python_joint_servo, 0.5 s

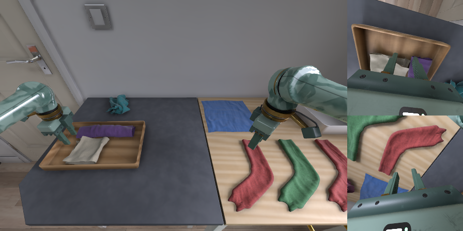R joints 89 57 -73 114 127 -121 57, 473 -267 134, 1 0 -100, -65 76 -1, 35. L joints 72 54 -57 76 109 -114 -36, 563 428 46, 0 0 -100, 100 0 0, 40. Torso joints 240. Base. Head 0 42. Camera 193 0 500, 74 0 -67, 0 -100 0
right.servo_j([1.552, 0.993, -1.267, 1.998, 2.215, -2.119, 0.999])
right.gripper.move(0.035)
left.servo_j([1.252, 0.947, -0.987, 1.324, 1.899, -1.987, -0.636])
left.gripper.move(0.040)
torso.move(0.240)
base.move(0.000, 0.000, 0.000)
head.move(-0.002, 0.733)

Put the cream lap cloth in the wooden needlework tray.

left.servo_j([1.267, 0.961, -0.987, 1.337, 1.925, -2.013, -0.623])
